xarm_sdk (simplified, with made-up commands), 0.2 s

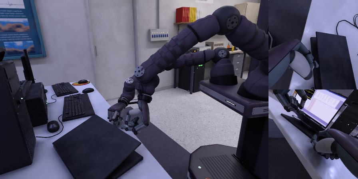R 802 77 -13, 23 47 -85, 50 69 52, 0, tips 35 89 105, 27 107 143, 6 31 67, -9 29 61, -21 30 56. L 760 238 73, 81 5 -58, 49 -60 64, 0, tips 22 -47 89, 19 -28 131, 7 -35 80, -8 -32 70, -22 -31 62. Camera 764 812 435, -9 -95 -30, -99 11 -5
right.set_servo_cartesian([801.9, 77.2, -12.9, 148.9, -4.3, 146.6])
right.set_gripper_position(0)
right.move_thumb(34.8, 88.9, 105.3)
right.move_index(27.5, 107.0, 142.8)
right.move_middle(6.1, 31.3, 66.9)
right.move_ring(-8.7, 29.2, 61.0)
right.move_little(-21.1, 30.1, 56.1)
left.set_servo_cartesian([759.8, 238.0, 72.9, 132.6, -30.3, 68.3])
left.set_gripper_position(0)
left.move_thumb(21.8, -46.5, 89.2)
left.move_index(18.7, -27.7, 131.5)
left.move_middle(6.6, -35.0, 80.0)
left.move_ring(-8.5, -31.9, 70.2)
left.move_little(-22.2, -31.3, 62.3)

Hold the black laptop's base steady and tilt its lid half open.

right.set_servo_cartesian([811.8, 86.6, -0.4, 149.4, -4.3, 146.6])
right.move_thumb(34.9, 88.9, 106.0)
right.move_index(29.0, 112.5, 141.7)
right.move_middle(5.1, 31.3, 66.9)
right.move_ring(-8.7, 29.2, 61.5)
right.move_little(-21.0, 29.8, 56.9)
left.set_servo_cartesian([778.9, 217.7, 47.8, 132.7, -30.3, 67.9])
left.set_gripper_position(3)
left.move_thumb(21.7, -46.5, 89.1)
left.move_index(17.6, -31.3, 134.3)
left.move_middle(6.4, -35.1, 80.8)
left.move_ring(-8.5, -31.9, 70.1)
left.move_little(-22.2, -31.4, 62.3)
